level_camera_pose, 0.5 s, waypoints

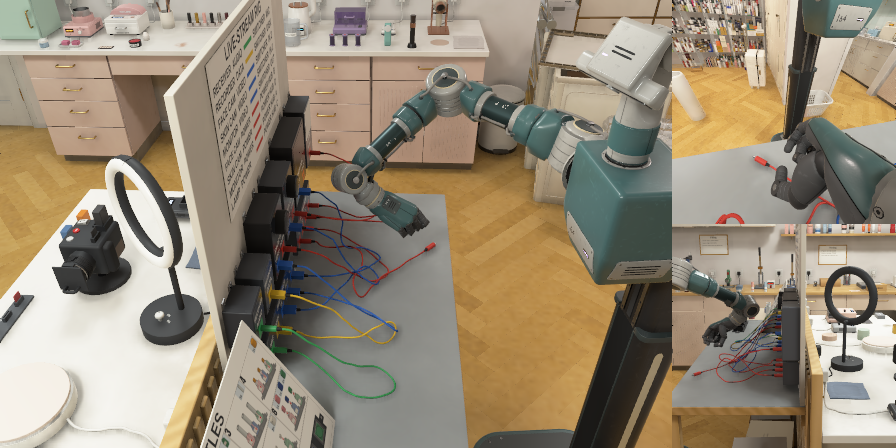R 162 868 1206, 32 85 42, 80 -1 -60, 11, tips 17 29 106, 18 66 108, 6 44 74, -10 40 66, -21 39 60. Base. Camera 972, -2 58 81, 100 3 0
R540717551532585542580499440011t500500500i500500500m500500500r500500500l500500500 B500500500

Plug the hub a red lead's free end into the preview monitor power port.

R550733554541584535566499425011t500499500i499501501r500500499
